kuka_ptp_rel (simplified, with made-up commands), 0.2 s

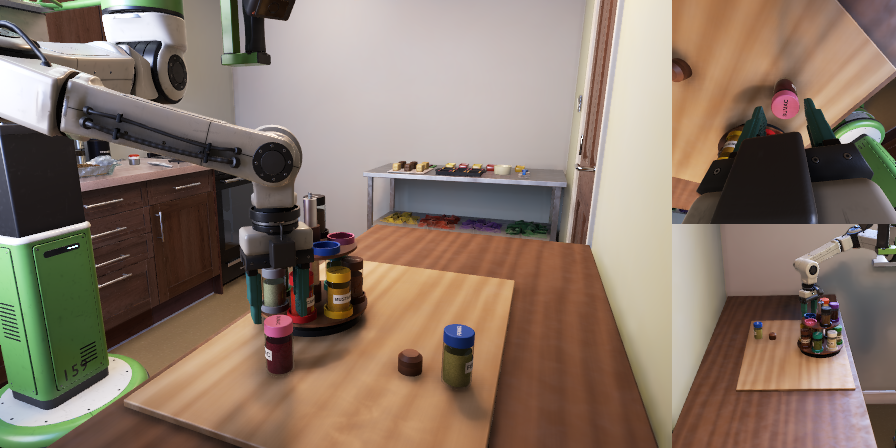R joints 78 87 -108 108 -98 73 -103, 696 -164 110, 0 0 -100, -71 -70 0, 56. Torso joints 482. Base. Camera 1017 -684 386, -39 89 -24, 92 40 -1

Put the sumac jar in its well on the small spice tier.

PTP_REL {A1 -0.49, A2 -2.06, A3 -2.23, A4 -1.69, A5 -2.27, A6 -1.73, A7 -0.24}
